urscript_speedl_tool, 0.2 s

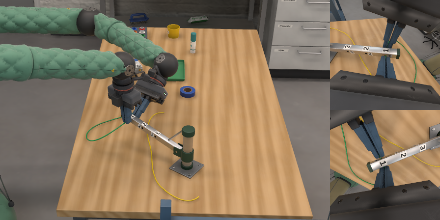R -113 996 1448, 5 100 4, 75 -2 -66, 3. L -83 1006 1489, -48 57 -67, -81 0 58, 2. Camera 1956, 1 55 83, 100 -2 0

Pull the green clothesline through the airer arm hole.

speedl(in_tool([0.000, 0.000, 0.000, 0.00, 0.00, 0.00]), a=5) # right
rq_move(198) # right
speedl(in_tool([0.000, 0.000, 0.000, 0.00, 0.00, 0.00]), a=5) # left
rq_move(255) # left
